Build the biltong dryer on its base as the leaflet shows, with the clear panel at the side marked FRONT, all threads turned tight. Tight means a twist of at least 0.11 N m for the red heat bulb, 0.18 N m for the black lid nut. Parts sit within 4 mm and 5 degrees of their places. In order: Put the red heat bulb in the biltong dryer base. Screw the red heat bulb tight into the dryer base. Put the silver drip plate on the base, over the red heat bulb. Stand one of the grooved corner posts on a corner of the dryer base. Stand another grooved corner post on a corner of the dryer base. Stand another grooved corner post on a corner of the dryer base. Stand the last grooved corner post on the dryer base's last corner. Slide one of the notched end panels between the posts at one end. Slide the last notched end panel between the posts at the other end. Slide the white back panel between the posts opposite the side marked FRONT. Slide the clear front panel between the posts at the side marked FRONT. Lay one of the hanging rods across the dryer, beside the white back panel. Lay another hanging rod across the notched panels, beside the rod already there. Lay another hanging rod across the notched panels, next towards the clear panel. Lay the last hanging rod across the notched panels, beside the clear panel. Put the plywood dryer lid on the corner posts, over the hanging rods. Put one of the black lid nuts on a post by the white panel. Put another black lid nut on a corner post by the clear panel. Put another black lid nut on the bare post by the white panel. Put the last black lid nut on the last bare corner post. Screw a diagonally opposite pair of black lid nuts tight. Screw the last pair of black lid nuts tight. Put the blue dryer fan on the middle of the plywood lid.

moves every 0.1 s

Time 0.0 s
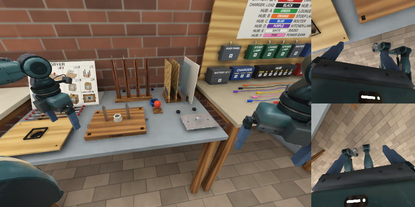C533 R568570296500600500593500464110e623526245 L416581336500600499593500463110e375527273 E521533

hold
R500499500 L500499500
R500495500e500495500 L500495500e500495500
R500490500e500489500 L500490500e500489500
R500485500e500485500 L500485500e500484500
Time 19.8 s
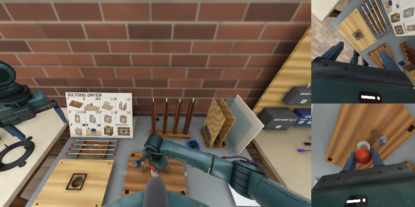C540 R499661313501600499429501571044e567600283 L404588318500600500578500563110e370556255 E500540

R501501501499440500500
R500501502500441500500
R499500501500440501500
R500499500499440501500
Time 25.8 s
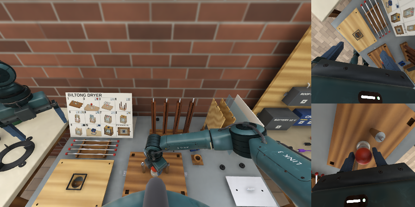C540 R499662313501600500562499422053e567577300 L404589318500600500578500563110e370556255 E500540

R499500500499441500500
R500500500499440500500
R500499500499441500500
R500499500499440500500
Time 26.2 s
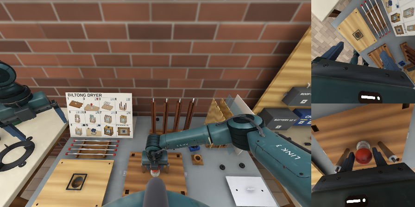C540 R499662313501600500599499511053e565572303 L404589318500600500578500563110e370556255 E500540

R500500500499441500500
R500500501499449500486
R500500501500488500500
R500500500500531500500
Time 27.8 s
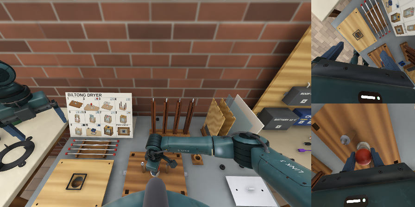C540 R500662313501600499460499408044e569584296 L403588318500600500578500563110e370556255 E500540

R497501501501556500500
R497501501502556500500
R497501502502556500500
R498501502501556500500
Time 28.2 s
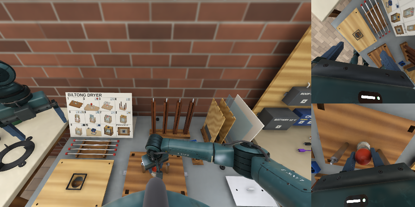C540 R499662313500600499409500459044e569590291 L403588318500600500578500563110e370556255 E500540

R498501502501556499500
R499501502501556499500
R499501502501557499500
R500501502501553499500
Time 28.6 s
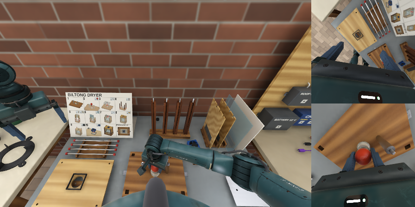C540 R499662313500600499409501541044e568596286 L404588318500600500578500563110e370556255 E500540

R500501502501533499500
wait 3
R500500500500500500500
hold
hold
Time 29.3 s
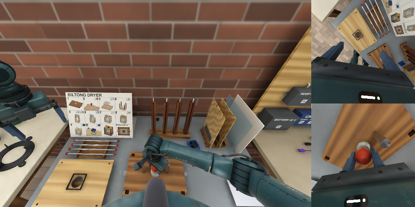C540 R499662313500600499424501565044e567598284 L404588318500600500578500563110e370556255 E500540

hold
R500500501500476500510
R501501502500452500500
R501501501499444500500
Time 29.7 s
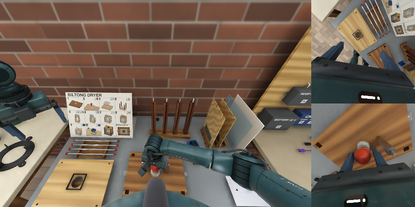C540 R499662313501600500403501525054e568596287 L404588318500600500578500563110e370556255 E500540

R500500500499444500500
R500499500499443500500
R500500500499443500500
R500500500499443501500
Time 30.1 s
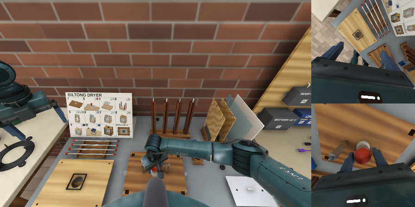C540 R499662313501600499418501443054e568589292 L404588318500600500578500563110e370556255 E500540

R500500500499443501500
R500499501499443500500
R500499501499442500500
R500500500499442500500
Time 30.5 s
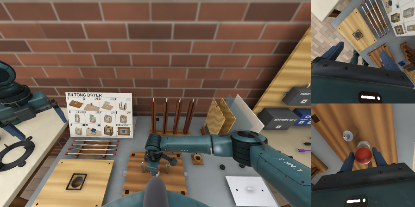C540 R499662313501600499491499400054e568583297 L404588318500600500578500563110e370556255 E500540

R500500500499444501500
R500500500499443501500
R500500500500442500500
R499500500500443500500
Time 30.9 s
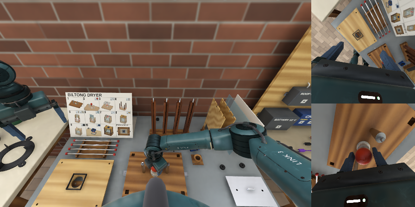C540 R499662313501600500570499428054e567577300 L404588318500600500578500563110e370556255 E500540

R499499500499443500500
R500500500499443500500
R500500500499443500500
R500500500499443500500
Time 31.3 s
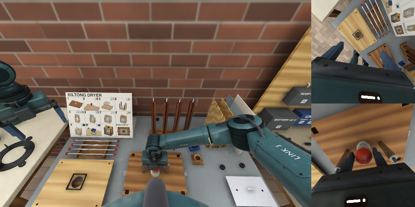C540 R499662313500600499600500507054e565572303 L404588318500600500578500563110e370556255 E500540

R500499500500443500500
R500499501500443500500
R500500500499451500486
R500501500499490500500
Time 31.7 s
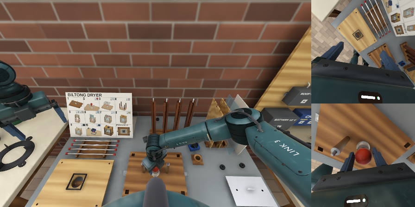C540 R499662313500600499570500571048e563568305 L404588318500600500578500563110e370556255 E500540

R500500500500532500500
R500500499501552500500
R500500499501555500500
R500500499500556500495
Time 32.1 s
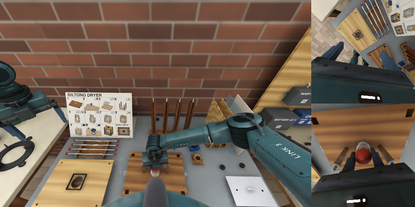C540 R499662314500600500600500504044e565571304 L404588318500600500578500563110e370556255 E500540

R499500499500556500500
R499500499500556500500
R499500499500555500500
R498501499501555500500
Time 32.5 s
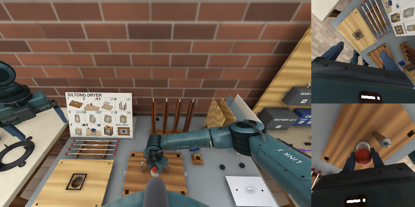C540 R500662314500600499570499428043e567576301 L404588318500600500578500563110e370556255 E500540

R498501499501555500500
R497501499500556500500
R497501499501556500500
R497501500501556501500
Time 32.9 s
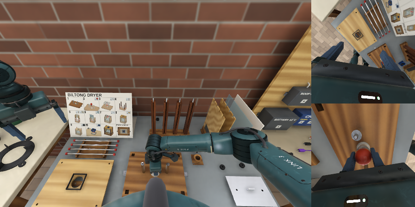C540 R500663313501600499494499400044e568581298 L403588318500600500578500563110e370556255 E500540

R497501500501556501500
R497501501501556500500
R497501501502555500500
R498501501502555500500
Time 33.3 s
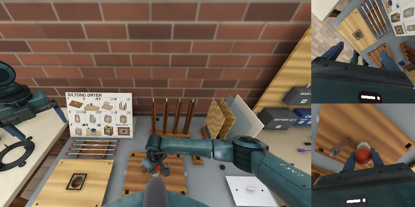C540 R499663313501600499421500438044e569587294 L404588318500600500578500563110e370556255 E500540

R498501502501555500500
R498501502501556500500
R499501502502555500500
R499501502502556499500
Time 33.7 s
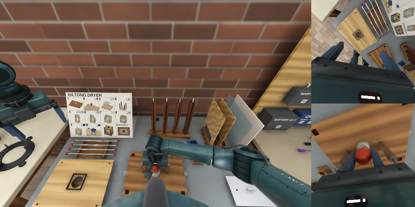C540 R499663313500600499400500507043e569593289 L404588318500600500578500563110e370556255 E500540

R500501502501552499500
R500501502500533499500
hold
hold
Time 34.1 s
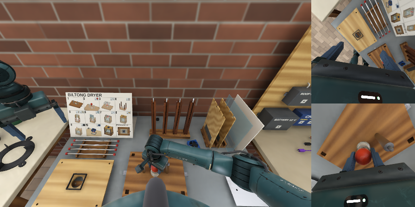C540 R499663313500600499416501554043e568596286 L404588318500600500578500563110e370556255 E500540

hold
R501501501501514500500
R501501501501528500500
R501501501500532499500e495511489
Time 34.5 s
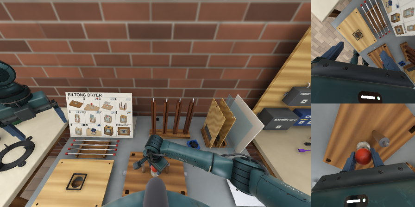C540 R499663313500600499433501574043e567598284 L404588318500600500578500563110e370556255 E500540

R501501501500530499500
R501501501500519500500
R501501500500507500500
hold
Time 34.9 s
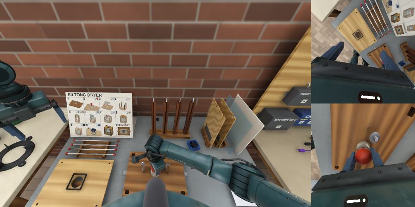C540 R499663313500600499452501588043e566601281 L404588318500600500578500563110e370556255 E500540

hold
R501501500500509500500
R501501500500519500500
R501501500500523499500
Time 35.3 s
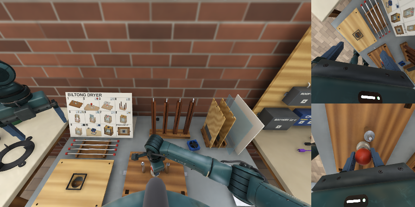C540 R499663313500600499469501595043e566602280 L404588318500600500578500563110e370556255 E500540

R501501500500522499500
R501500500500514500500
hold
hold
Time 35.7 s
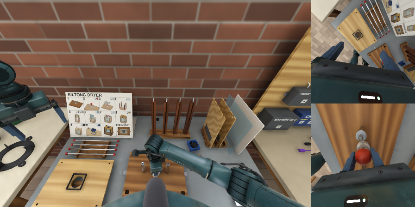C540 R499663313500600499484501599043e565603278 L404588318500600500578500563110e370556255 E500540

R501500500500500500514
hold
hold
hold
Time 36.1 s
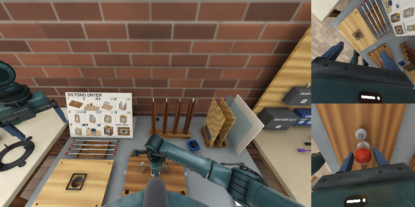C540 R499663313500600499485501599057e565603278 L404588318500600500578500563110e370556255 E500540

hold
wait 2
R500486500
R500471500
R502458500500499500500
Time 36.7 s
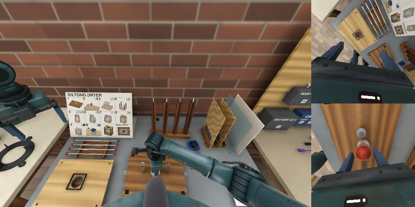C540 R499656313500600499484501599057e566602279 L404588318500600500578500563110e370556255 E500540

R505452499500497499473
R514460498500490499500e518483515
R525474496500482500500e531480513
R537489494499473500500
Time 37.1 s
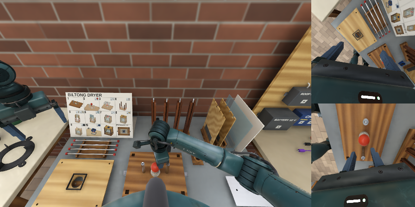C540 R503641313500600500474500597043e574596285 L404589318500600500578500563110e370556255 E500540

R543498492499467499500
R546501492499465500500
R546501492499465500500
R547501492500465500500
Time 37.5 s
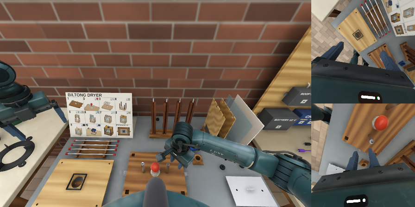C540 R525640309501600500427501568030e594589281 L404589318500600500578500563110e370556255 E500540

R546502492500465500500
R546502492500465500500
R547501492500464500500
R546501492499464499500
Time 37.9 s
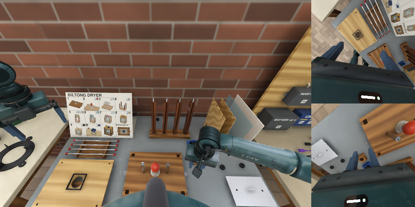C540 R545640305500600501402500521030e612579272 L404589318500600500578500563110e370556255 E500540

R546501492499465499500
R546501492499465500500
R547501492500464500500
R547501491500464500500
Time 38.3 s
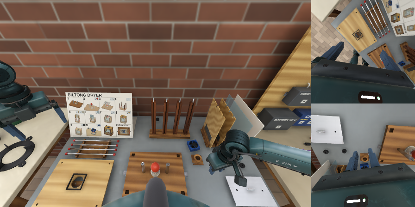C540 R563641302500600500403500474030e625566260 L404589318500600500578500563110e370556255 E500540

R546501491499464500500
R547501492499464500500
R547501492500465500500
R547501492500464500500
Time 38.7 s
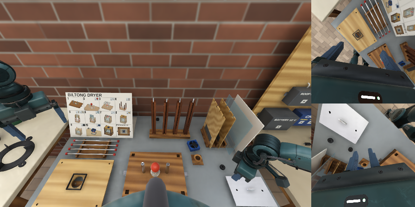C540 R583641299500600500430500428030e632555248 L404589318500600500578500563110e370556255 E500540

R546501492500464500500
R544502492499466500500
R541505492499468499500
R533514494500475499500
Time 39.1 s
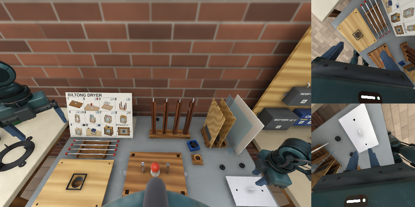C540 R605642295500600499481499402030e635546239 L404589318500600500578500563110e370556255 E500540

R523523496500482500500
R512525498500490500500
R505521499500496500500
R501512500
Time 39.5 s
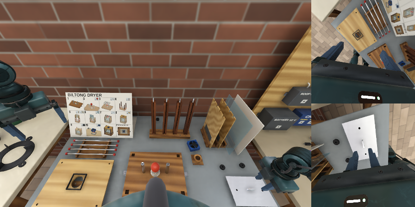C540 R612652293500600499498499400030e634549240 L404589318500600500578500563110e370556255 E500540

hold
hold
hold
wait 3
R499513500
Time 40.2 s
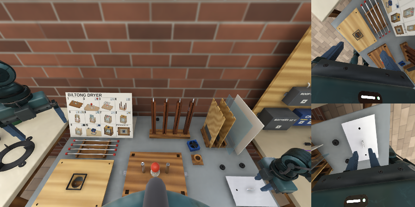C540 R612653293500600499498499400030e634550241 L404589318500600500578500563110e370556255 E500540

R499527500
R499537500
R499539500500500499488
R500531500
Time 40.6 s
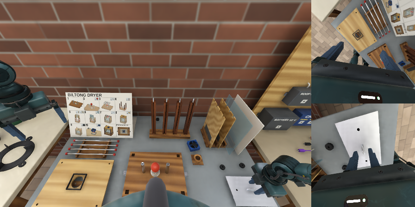C540 R611668293500600499498499400030e632558246 L404589318500600500578500563110e370556255 E500540

R500521500
R500512500
hold
hold
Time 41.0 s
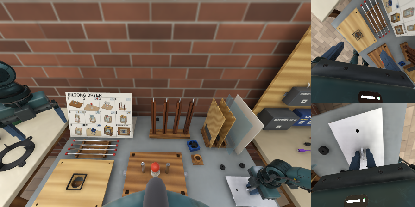C540 R611674293501600499498499400018e630562247 L404589318500600500578500563110e370556255 E500540

R500499500500500500482
hold
R500500500
hold
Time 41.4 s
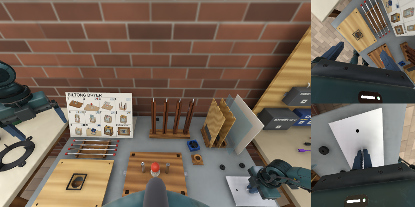C540 R611673293501600499498499400006e630562247 L404589318500600500578500563110e370556255 E500540

hold
hold
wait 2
R500487500
R500473500
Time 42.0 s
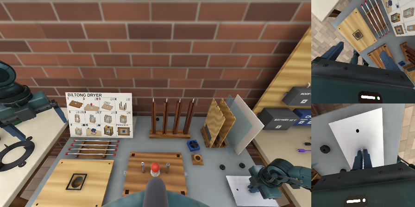C540 R611672293501600499498499400005e631561247 L404589318500600500578500563110e370556255 E500540

R499458500
R496449500
R489447502
R478450504
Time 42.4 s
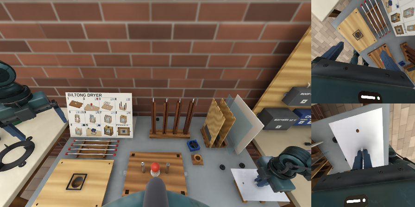C540 R608648294501600500498500400005e634549240 L404589318500600500578500563110e370556255 E500540

R464461507
R454474508
R447487510
R444495511500500500500e490526532
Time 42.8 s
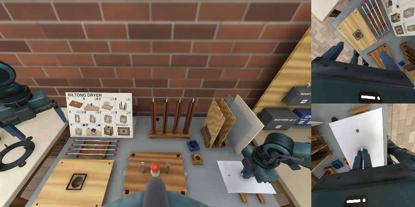C540 R590638297501600499498499400005e633552245 L404589318500600500578500563110e370556255 E500540

R442499510e485529538
R443500510
R443501510
R442500510
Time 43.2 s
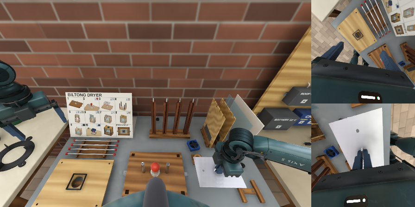C540 R562638302501600499498499400005e625565261 L404588318500600500578500563110e370556255 E500540

R443500510
R444500510
R443500510
R443500510
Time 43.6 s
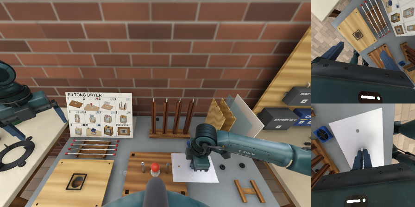C540 R537638307501600499498499400005e609577278 L404588318500600500578500563110e370556255 E500540

R443500510500499500500
R443500510
R444499510
R447500509
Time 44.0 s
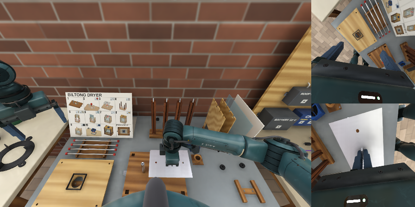C540 R513638311502600499499499400005e587583290 L404588318500600500578500563110e370556255 E500540

R455502507
R465504506
R480509504
R491513502
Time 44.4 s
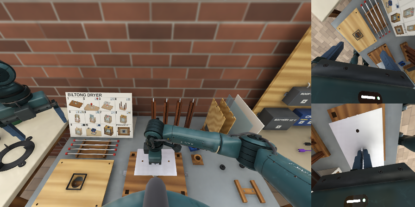C540 R500642313501600499499499400005e572585295 L404588318500600500578500563110e370556255 E500540

R498509500
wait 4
R500500500
hold
hold
hold
R500501500
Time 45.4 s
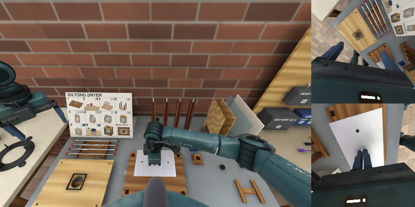C540 R499643313501600499499499400005e571586294 L404588318500600500578500563110e370556255 E500540

R501503501
R501504501
R501504500
R500505500
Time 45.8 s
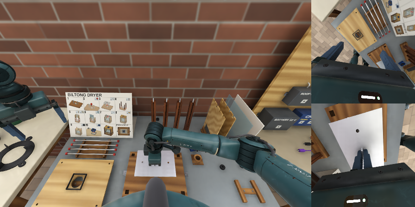C540 R500645313501600499499499400005e571586294 L404588318500600500578500563110e370556255 E500540

R500505500
R499505500
R500505500
R500505500
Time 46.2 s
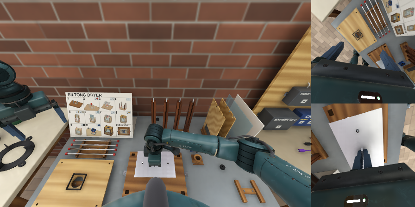C540 R499647314501600499499499400005e571587293 L404588318500600500578500563110e370556255 E500540

R500504500
R500503500
hold
R500500500
hold
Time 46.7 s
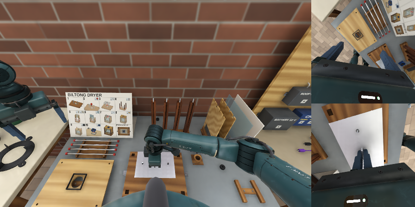C540 R499648314501600500499500400005e571587293 L404588318500600500578500563110e370556255 E500540

hold
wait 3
R500500500500500499515
hold
R501500500
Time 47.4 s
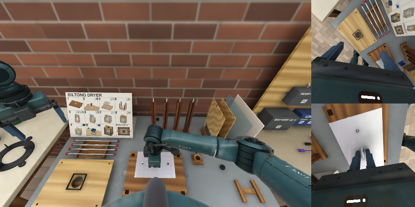C540 R499648314502600500499500400020e571587293 L404588318500600500578500563110e370556255 E500540

hold
hold
hold
R500487500
R500473500
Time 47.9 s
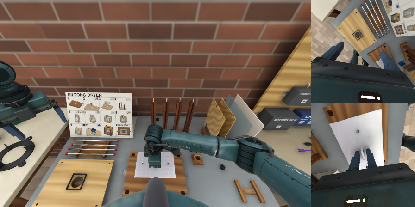C540 R500646314502600500499500400020e571586294 L404588318500600500578500563110e370556255 E500540

R500459500
R501449501500499500500
R505444504500495500500
R511445509500491499524e509462518
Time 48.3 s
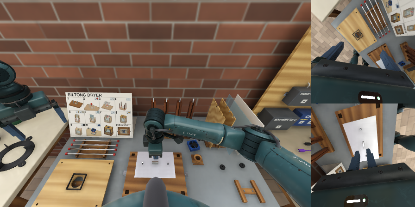C540 R501625315501600500502500400020e573578299 L404588318500600500578500563110e370556255 E500540

R518450516500486498500e516449519
R525455522499481498500e520455512
R532462527499476499500e523465504
R537468531500472499500e527464500
